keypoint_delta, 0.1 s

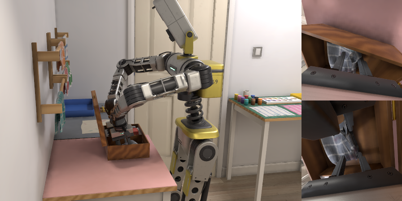R -150 674 1684, 24 96 -14, -96 21 -21, 38. L -121 676 1603, 16 96 23, -96 21 -21, 38. Base. Camera 716, 0 25 97, 100 -2 0

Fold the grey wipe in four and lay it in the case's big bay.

R500488499501500502491500500 L500488500492500498501500500 B500500500
